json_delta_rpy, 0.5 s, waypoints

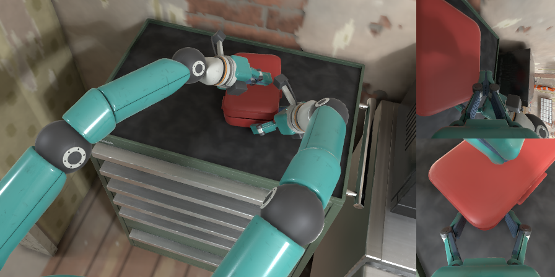R 702 -223 22, 38 55 -74, 82 -57 0, 80. L 737 -194 127, 58 -60 -55, 9 -63 77, 0. Camera 63 -279 828, 54 19 -82, 31 -95 -1

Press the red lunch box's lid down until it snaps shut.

{"right": {"position": {"x": 1.0, "y": 1.3, "z": 0.1}, "rotation": {"roll": 0.0, "pitch": -0.1, "yaw": -0.1}}, "left": {"position": {"x": 1.6, "y": -17.9, "z": -33.2}, "rotation": {"roll": -1.0, "pitch": -0.9, "yaw": 0.0}}}
